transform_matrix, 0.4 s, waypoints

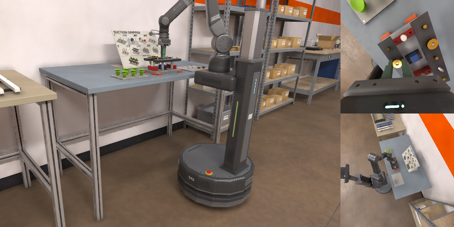R 352 245 965, 0 0 -100, 89 -46 0, 23. Base. Camera -880 1415 1153, 66 -68 -33, -70 -71 5
matrix: 0.455 0.890 -0.002 0.352 0.890 -0.455 0.004 0.245 0.002 -0.003 -1.000 0.965; gripper: 0.023
base: 0.000 0.000 0.000

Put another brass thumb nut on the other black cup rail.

matrix: 0.454 0.891 -0.002 0.352 0.891 -0.454 0.004 0.245 0.003 -0.003 -1.000 0.965; gripper: 0.038
